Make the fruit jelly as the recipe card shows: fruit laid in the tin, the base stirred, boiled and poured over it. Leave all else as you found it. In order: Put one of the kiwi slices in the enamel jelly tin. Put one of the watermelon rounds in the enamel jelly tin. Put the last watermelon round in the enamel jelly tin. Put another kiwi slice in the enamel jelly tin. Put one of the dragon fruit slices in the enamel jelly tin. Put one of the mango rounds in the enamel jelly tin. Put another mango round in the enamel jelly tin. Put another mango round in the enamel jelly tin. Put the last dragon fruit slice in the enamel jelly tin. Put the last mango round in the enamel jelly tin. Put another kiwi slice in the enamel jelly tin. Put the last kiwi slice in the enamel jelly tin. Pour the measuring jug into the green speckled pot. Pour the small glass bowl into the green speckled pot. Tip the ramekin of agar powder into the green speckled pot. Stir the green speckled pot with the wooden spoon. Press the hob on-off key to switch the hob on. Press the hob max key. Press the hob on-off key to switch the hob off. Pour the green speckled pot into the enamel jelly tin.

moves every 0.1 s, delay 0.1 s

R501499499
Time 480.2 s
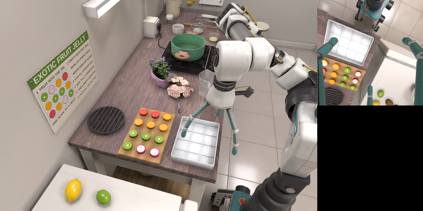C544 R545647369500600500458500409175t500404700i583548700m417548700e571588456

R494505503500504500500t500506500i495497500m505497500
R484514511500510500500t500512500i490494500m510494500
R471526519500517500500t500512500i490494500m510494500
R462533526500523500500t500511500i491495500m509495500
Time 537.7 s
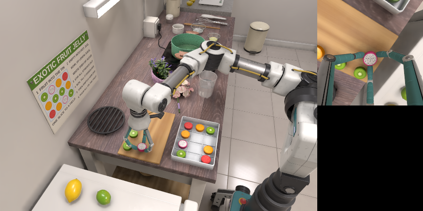C544 R485688388500600500470500405034t500477699i520512699m480512699e554618449

R558481511500512497500
R564491512500513497500
R566497513500514497500
R567499512500514497500e526493538
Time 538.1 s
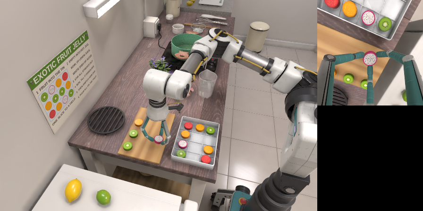C544 R506683392502600500456501410034t500477699i520512699m480512699e563613463

R567499512500514496500e528492537
R567499511500514496500e529492535
R567500512499514496500e531492533
R566500512500514496500e531494532
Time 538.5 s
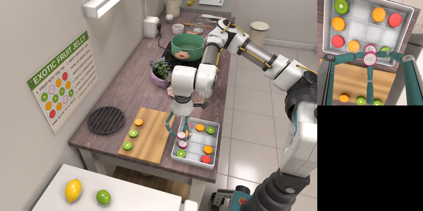C544 R529683397505600499441502419033t500477699i520512699m480512699e573609476

R566500512500514496500e532494531
R564503511500513496500e531497528
R550516508500510497500
R533529504500506498500
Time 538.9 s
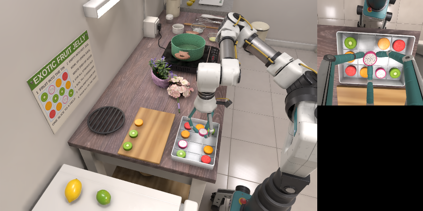C544 R552685401508600498429504429033t500478699i520511699m480511699e584607486

R517535500500503498500
R507530498
R503518498
hold
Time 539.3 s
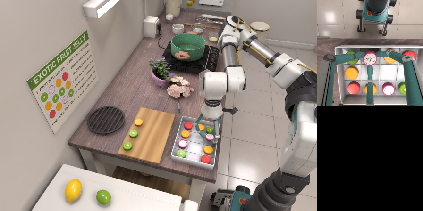C544 R556696402510599497428505431033t500478699i520511699m480511699e583614487

hold
hold
R500500498t500502500i497498499m504499499
Rt500501500i499499500m501500500
Rt500499500i501500500m499500500
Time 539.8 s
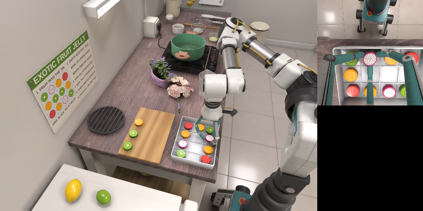C544 R556696402510599497428505431034t500477699i521511699m480512699e583614487

R500496499t500499500i501501500m498500500
R499483500t500498500i502501500m498501500
R495469501t500497500i502502500m498501500
R483462504500497501500t500494500i504503500m496503500e507481498
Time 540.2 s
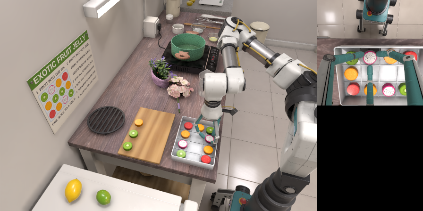C544 R555692402510599497428505431038t500475699i523513700m478513700e584612487

R469464508500494501500
R454476512500490502500m497502500
R445488515500488502500t500499500i501501500
R441496517501487502500
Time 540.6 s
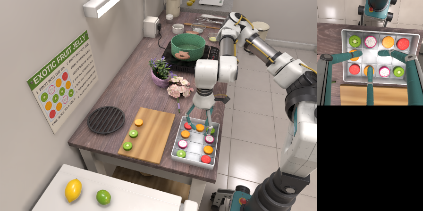C544 R541683406508600498435504424047t500470700i526515700m474515700e583609485

R440498517501487503500e485509490
R440499517501487503500
R440499517501487504500
R440500517501487504500
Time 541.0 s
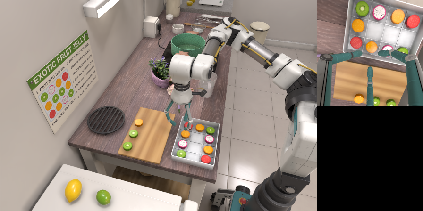C544 R520682412506600499448502415048t500470700i526515700m474515700e577612481

R440499517500487504500
R440498517500487504500e481509482
R441499517500487504500e479506478
R441504517501488503500
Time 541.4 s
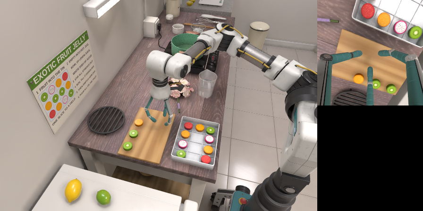C544 R498682419503600499462500408048t500470700i526515700m474515700e570616474

R443509516501490503500
R450517514501493502500
R459522512501496502500
R475517507
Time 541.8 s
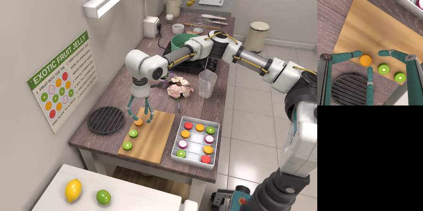C544 R480688425501600500471500404048t500470700i526515700m474515700e562621465

hold
hold
hold
hold
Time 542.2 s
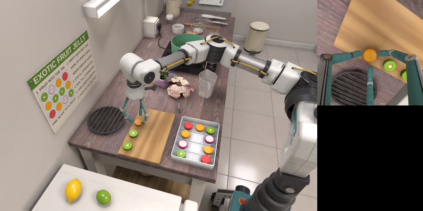C544 R477690426500600500471500404048t500470700i526515700m474515700e561622464

R501506498
R502512498
R502515498e501507502
R501513498
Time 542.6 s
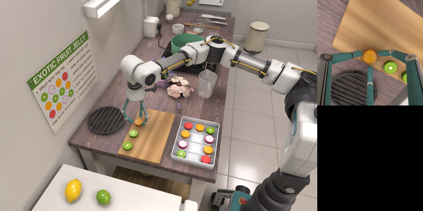C544 R477694426500600500471500404048t500470700i526515700m474515700e561624464

R501507498
hold
hold
hold
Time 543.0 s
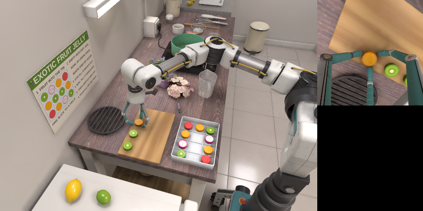C544 R477696425500600500471500404048t500470700i526515700m474515700e561624464

Rt500503500i497498500m503498500
Rt500505500i496497500m505497500
Rt500505500i496497500
Rt500505500i495497500m505497500
Rt500505500i495497500m505497500
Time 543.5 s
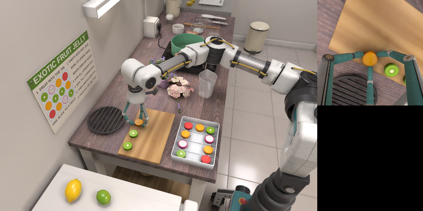C544 R477696425500600500471500404036t500476700i521512700m479512700e561624464

Rt500501500i499500500m501500500
Rt500504499i494497498m506497498
R501496499
R504483497t500505499i493496498m507496498
R509469493
R522464483499500501500
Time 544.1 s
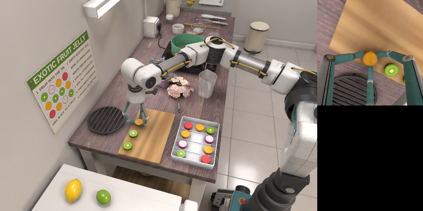C544 R477693425500600500471500404035t500477700i521512700m480512700e561622465

R536469472498500501500e512483514
R547481464e516487519
R552490460497500500500e515491518
R554497458497500500500e513495516
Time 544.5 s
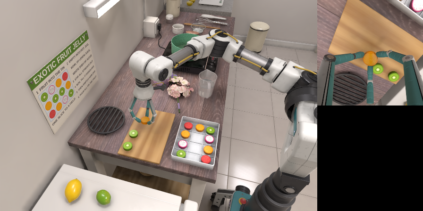C544 R490683416498600499471498404034t500477700i520512700m480512700e566617471

R554499459497500500500e511496513
R555500458497500500500e510498512
R554500458497500500500e507498508
R554499458497500500500e505497505
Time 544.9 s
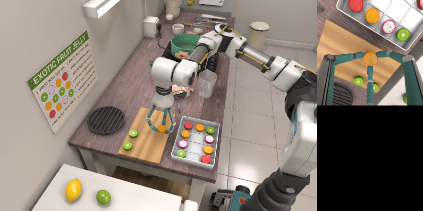C544 R508683401497600495471495404034t500477700i520512700m480512700e570615475

R554499458497499500500e503496502
R554500458497499500500e501496500
R552503460497499500500e498497496
R539516468
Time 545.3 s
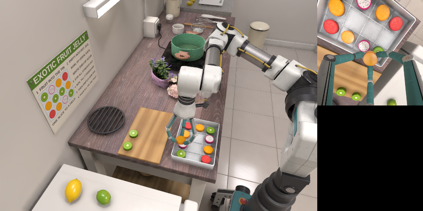C544 R527683387496600492472491404034t500477700i520512700m480512700e570613474

R523529478498500499500
R509535487
R503531493
R501518496
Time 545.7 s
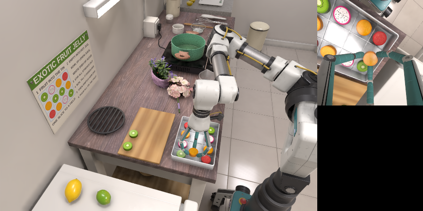C544 R535693379497599490472490405034t500477700i520512700m480512700e568618472

hold
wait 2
R500500499t500504499i496497499m504497499
Rt500501500i499499500m501499500
Rt500499500i501500500m499500500
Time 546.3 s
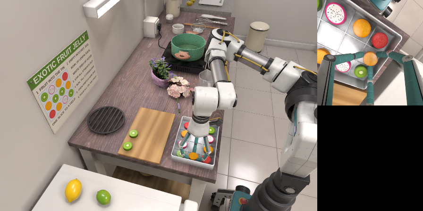C544 R535696379497599490472490405034t500477700i520512700m480512700e567620473

R500496499t500498500i501501500m499501500
R501484500t500498500i502501500m498501500
R499470503t500497500i502501500m498501500
R488462508501500500500t500495500i505503500m495503500
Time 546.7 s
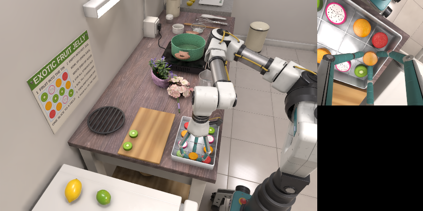C544 R535694379497599490472490405039t500475700i522513700m478513700e568618473

R474464514502500500500e505483500
R459476519e501489496
R449487522503500499500
R444496523503500499500
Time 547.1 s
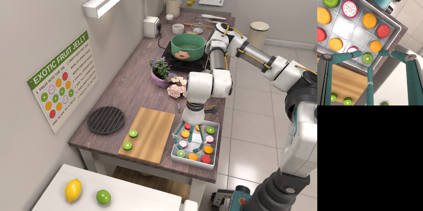C544 R525683385497600491472491404049t500470700i527515700m473516700e569613472

R443499524504500499500
R442500524504500500500
R443499524504500500500e487503482
R443499524
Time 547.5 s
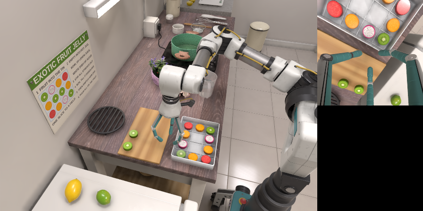C544 R505682394499600495472495404049t500470700i527516700m473516700e564615466

R443499524503501500500
R443504523503501500500
R446510522503500500500
R452518519503500501500e484512471
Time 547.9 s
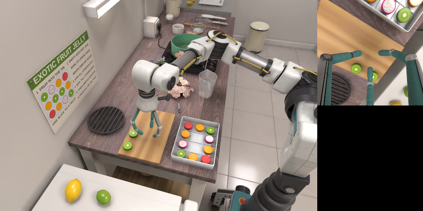C544 R485683403501600498471498404049t500470700i527516700m473516700e558618457

R461521516e486513475
R476516510
hold
hold
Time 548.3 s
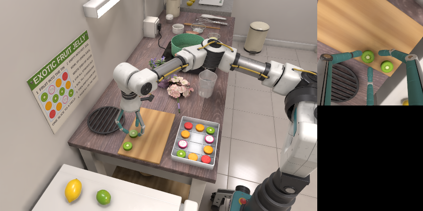C544 R472690408501600500471500404049t500470700i527516700m473516700e554621450

hold
hold
hold
hold
R501505498
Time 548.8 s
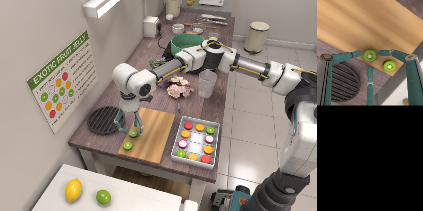C544 R472690409500600500471500404049t500470700i527516700m473516700e555621451

R501512499
R501515499
R500513499
R501507499
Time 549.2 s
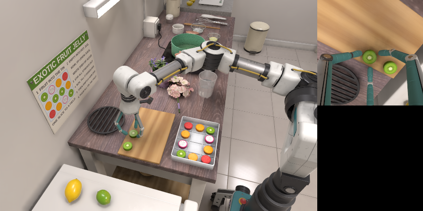C544 R472694409500600500471500404049t500470700i527516700m473516700e554624451

R501503498500500500500
R501500499
hold
hold
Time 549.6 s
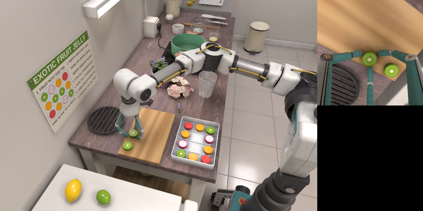C544 R472696409500600500471500404049t500470700i527516700m473516700e554624451

Rt500506500i495497500m505497500
hold
Rt500506500i495497500m505497500
Rt500506500i495497500m505497500
Rt500506500i495497500m505497500
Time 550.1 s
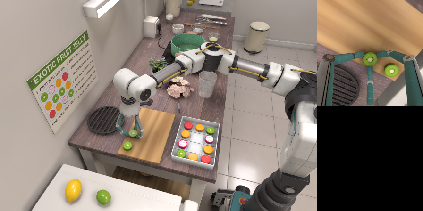C544 R472696409500600500471500404037t500476700i522513700m478513700e554624451

Rt500502499i498499499m502498499
Rt500505498i493496497m507496497
hold
Ri494497498
hold
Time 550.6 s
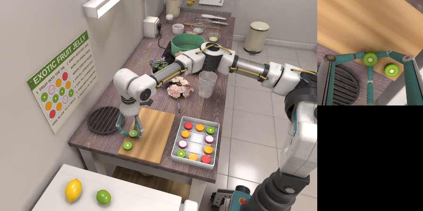C544 R472696409500600500471500404034t500478699i520512699m479512699e554624451

hold
R504485498
R510471496
R526464492e509481514
R541469488e515481524
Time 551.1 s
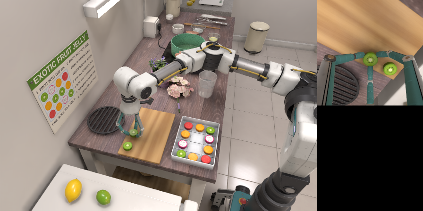C544 R475688408499600500471500404034t500478699i520512699m479512699e556621453

R554481485e519484531
R560491485e520488532
R563497484
R563499483
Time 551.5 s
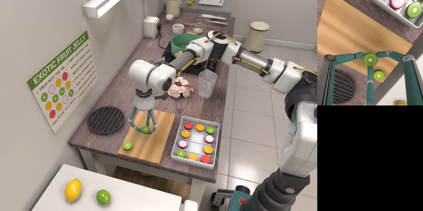C544 R492684404499600500471500404034t500478699i520512699m479512699e563615465

R563499483
R563499482
R562500483e515494517
R562500483e514492514
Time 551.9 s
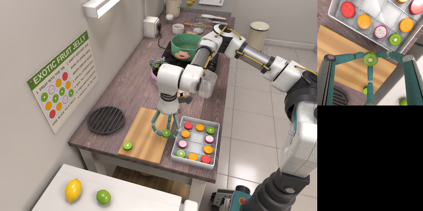C544 R514684398499600500471500404034t500478699i520512699m479512699e569613473

R562501483e513492512
R559504484e510497510
R543517488e505505508
R525530492
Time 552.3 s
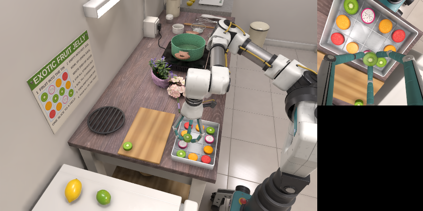C544 R535685393499600500471500404034t500478699i520512699m479512699e573611476

R509535497
R502528498
R501516498i495497499m505496499
R501507499
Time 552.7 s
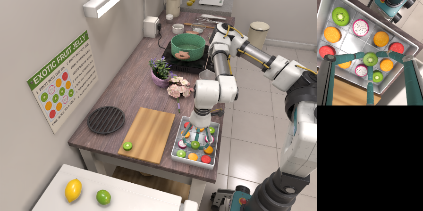C544 R539696392500600500471500404034t500478699i520512699m479512699e571617477

hold
R500500499
hold
Rt500503499i496497499m504497499
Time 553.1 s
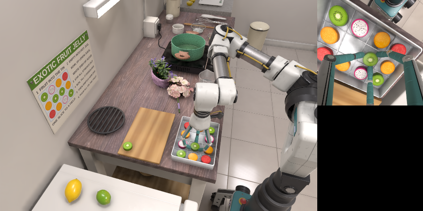C544 R539697392500600500471500404034t500478699i521512700m479512700e571617477

Rt500501500i499499500m501499500
R500500499t500499500i501500500m499500500
R500499499t500499500i501501500m499501500
R501496499t500498500i502501500m498501500
R501483498t500497500i502501500m498501500
R498469498500499500500t500494500i505503500m495503500
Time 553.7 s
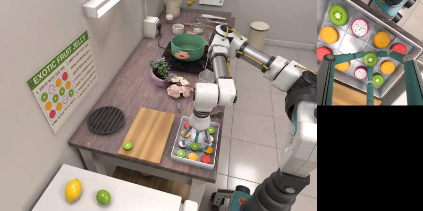C544 R539696392500600500471500404038t500476700i522513700m477513700e572617477

R484462499500498500500i504502500m497502500
R468464499500496500500
R452476499500494500500t500499500e489493483
R442488498501493500500
